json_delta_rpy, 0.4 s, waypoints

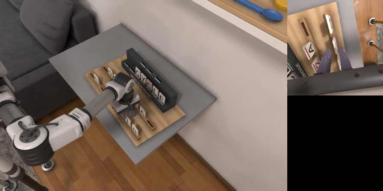R 649 -239 114, 0 0 -100, -100 -4 0, 21. Base. Camera 422 -733 987, 32 50 -81, 84 -54 0

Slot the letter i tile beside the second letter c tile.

{"arm": {"position": {"x": 0.0, "y": 0.3, "z": -34.3}, "rotation": {"roll": -0.1, "pitch": 0.1, "yaw": 0.0}}, "base": {"forward": 0.1, "left": -0.1, "turn_left": 0.0}}
